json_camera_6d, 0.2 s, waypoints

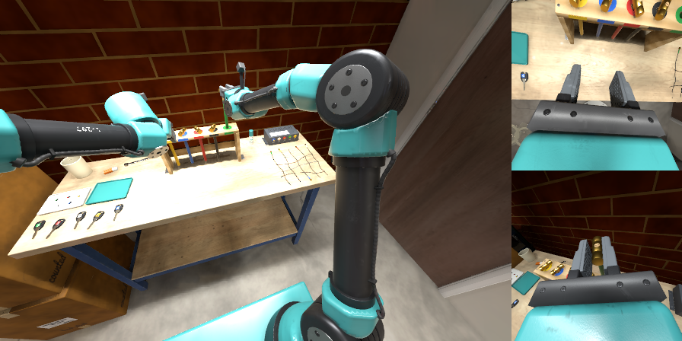R -126 -331 706, -64 -53 55, 77 -44 46, 19. L -317 -114 593, -12 10 99, 98 -14 14, 48. Camera 626, 0 -73 -69
{"right": {"position": [-0.126, -0.331, 0.706], "rotation": [0.000, -0.723, -0.691, 0.767, -0.443, 0.464], "gripper": 0.019}, "left": {"position": [-0.317, -0.114, 0.593], "rotation": [-0.151, -0.985, 0.079, 0.981, -0.139, 0.138], "gripper": 0.048}}

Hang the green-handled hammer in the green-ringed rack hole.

{"right": {"position": [-0.127, -0.305, 0.731], "rotation": [0.001, -0.722, -0.692, 0.774, -0.438, 0.458], "gripper": 0.000}, "left": {"position": [-0.318, -0.114, 0.593], "rotation": [-0.151, -0.985, 0.079, 0.981, -0.139, 0.138], "gripper": 0.048}}
